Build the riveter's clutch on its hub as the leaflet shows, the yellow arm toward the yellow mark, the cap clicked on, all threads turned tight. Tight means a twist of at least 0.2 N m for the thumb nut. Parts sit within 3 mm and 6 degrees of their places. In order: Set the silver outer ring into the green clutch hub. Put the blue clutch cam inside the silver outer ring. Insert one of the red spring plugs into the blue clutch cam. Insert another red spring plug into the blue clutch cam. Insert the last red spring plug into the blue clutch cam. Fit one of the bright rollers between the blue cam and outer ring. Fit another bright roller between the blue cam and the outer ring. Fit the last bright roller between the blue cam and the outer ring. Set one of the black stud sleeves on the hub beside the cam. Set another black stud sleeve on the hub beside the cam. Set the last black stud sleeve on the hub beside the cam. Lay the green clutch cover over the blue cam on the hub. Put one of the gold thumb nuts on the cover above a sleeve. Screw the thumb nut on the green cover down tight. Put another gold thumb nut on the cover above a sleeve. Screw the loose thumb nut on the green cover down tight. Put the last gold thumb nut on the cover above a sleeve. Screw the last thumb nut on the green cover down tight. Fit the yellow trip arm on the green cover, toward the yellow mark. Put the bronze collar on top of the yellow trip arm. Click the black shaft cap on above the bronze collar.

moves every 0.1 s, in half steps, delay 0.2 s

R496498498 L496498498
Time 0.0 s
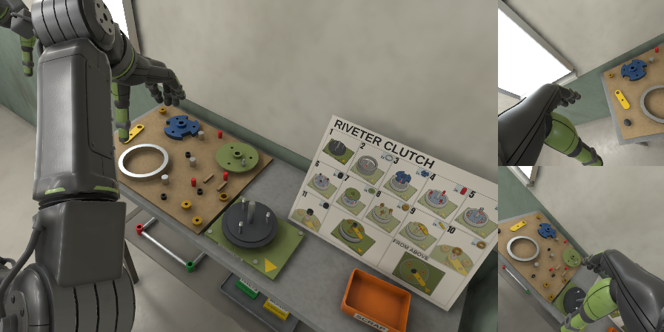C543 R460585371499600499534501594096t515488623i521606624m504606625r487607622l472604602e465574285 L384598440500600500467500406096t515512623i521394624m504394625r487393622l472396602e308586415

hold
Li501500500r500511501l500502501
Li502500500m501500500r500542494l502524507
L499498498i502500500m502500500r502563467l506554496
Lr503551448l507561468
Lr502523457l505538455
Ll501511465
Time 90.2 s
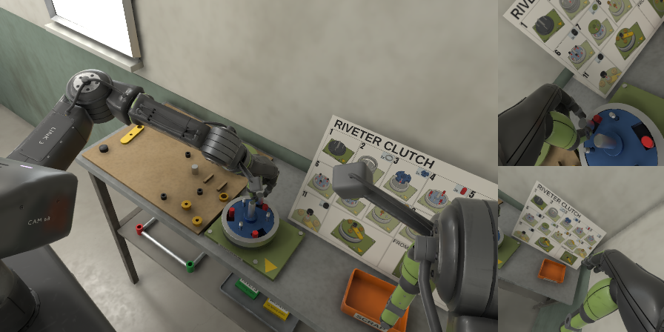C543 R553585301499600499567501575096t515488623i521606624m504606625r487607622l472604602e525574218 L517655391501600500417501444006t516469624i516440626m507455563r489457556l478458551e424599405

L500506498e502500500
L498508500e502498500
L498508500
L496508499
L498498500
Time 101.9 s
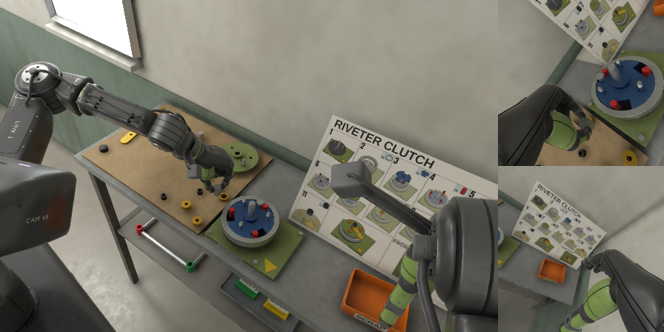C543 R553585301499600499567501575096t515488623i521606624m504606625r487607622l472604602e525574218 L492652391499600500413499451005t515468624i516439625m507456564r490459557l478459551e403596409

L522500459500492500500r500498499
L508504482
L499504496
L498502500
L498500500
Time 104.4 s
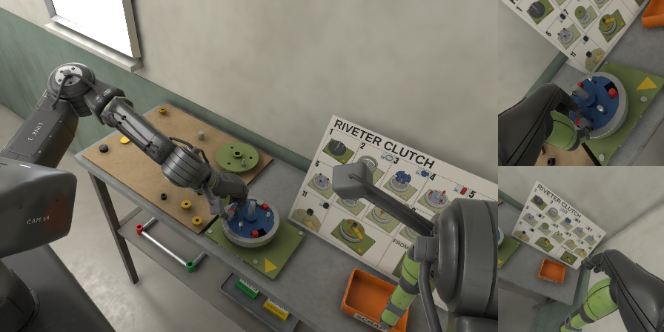C543 R553585300499600499567501575096t515488623i521606624m504606625r487607622l472604602e525574218 L499659380500600500417500444006t515468624i516439625m507455563r490457556l478458551e415597408

hold
Lt501487496i502512496
L498500500t501496499i501504499
L498500500500498500500t500501500i500499500
L498496500t500503500i500497500
L498484500500500500500t500504500i500495500e497486496
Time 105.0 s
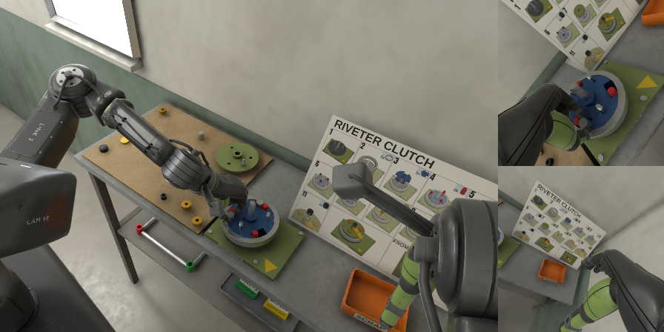C543 R553585300499600499567501575096t515488623i521606624m504606625r487607622l472604602e525574218 L499660380501600500417500444008t516470624i516439625m507455563r490457556l478458551e415598408

L497470505500502500500t500506500i500493500m500500502r500502504l500501504e491480496
L489468525500506500500t500504500m500501507l500501503
L480476549500510500500m500502508r500502507l501502506
L472490573500512500500m500501507r500500504l500500503
L467502587500512500500m499500505r500500504l500500503
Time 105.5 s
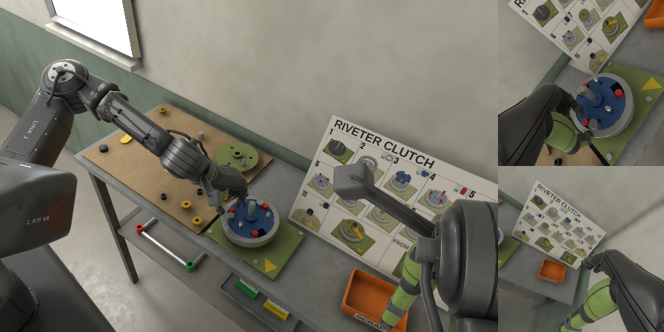C543 R553585300499600499567501575096t515488623i521606624m504606625r487607622l472604602e525574218 L496654387500600500414500449017t515476624i516431625m507457570r490459561l478460555e408596408

L466508593500510500500m499500502l500500502e431522510
L466508593500510500500m500499502r500500502
L466506591500512500500r500500502
L466508591500512500500l501500501
L466508593502512498500r500501501
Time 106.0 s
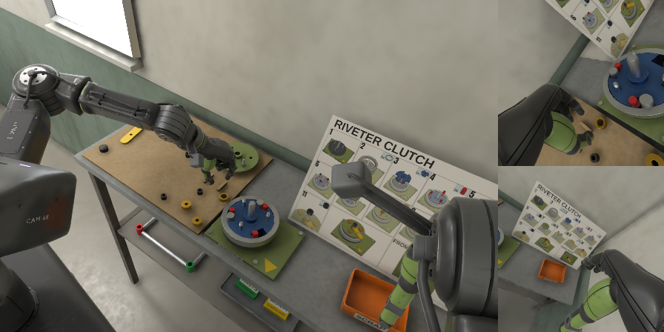C543 R553585300499600499567501575096t515488623i521606624m504606625r487607622l472604602e525574218 L488656410500600499410500457017t515476624i516430625m506457574r490459565l478460558e391603411

L466508593502512500500e469518500
L466506591500512500500l500501501e480514500
L468506590500512500500
L466508593502512500500
L466508591502512500500
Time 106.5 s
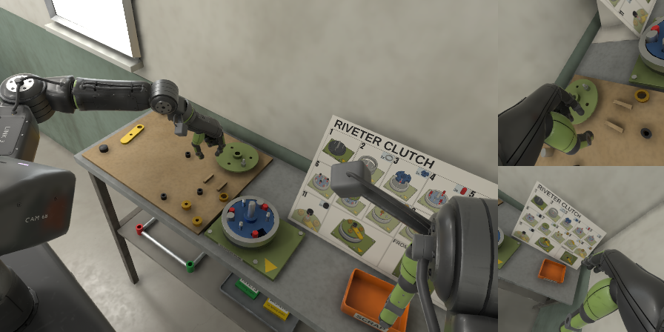C543 R553585301499600499567501575096t515488623i521606624m504606625r487607622l472604602e525574218 L479658436500600499405500468018t515476624i516430625m507456574r490460566l479461559e383609412

L466508591502512500500
L467508589500512500500
L474506573500510500500
L479504555502508502500
L487500533502506502500
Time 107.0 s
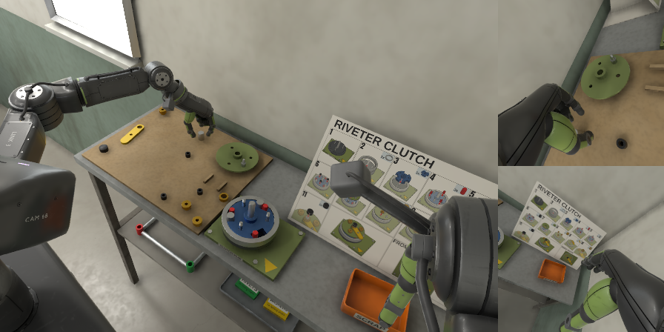C543 R553585301499600499567501575096t515488623i521606624m504606625r487607622l472604602e525574218 L470661461500600499402500479018t515476624i516430625m507456574r490460566l479461560e387615413

L491498516
L497498505
L498498500
hold
hold
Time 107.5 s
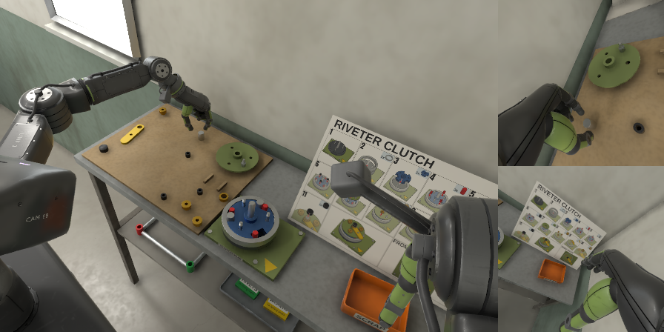C543 R553585301499600499567501575096t515488623i521606624m504606625r487607622l472604602e525574218 L469661465500600500402500481018t515476624i516430625m507456574r490460566l479461560e390616413

L502502502e504496499
L505506503e510494500
L507514505502502500500e513502501
L508520507e513514501
L505520505e508514500
L502520500e504510501
L500512498
